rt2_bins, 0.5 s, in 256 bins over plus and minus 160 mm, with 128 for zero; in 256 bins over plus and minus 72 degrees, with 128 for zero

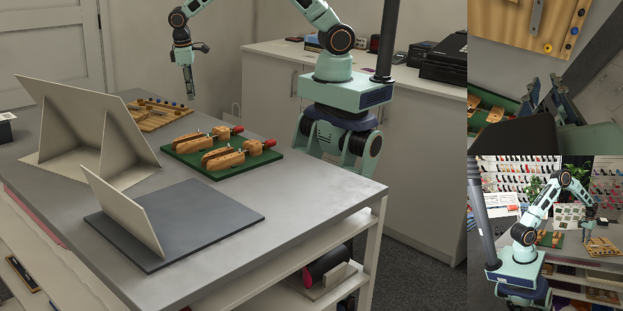R 392 -371 108, -14 1 -99, -66 -75 9, 28. Base. Camera 1461 1073 638, -61 -68 -40, -75 66 1

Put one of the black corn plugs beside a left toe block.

0 110 59 121 129 115 103 203 128 128 128
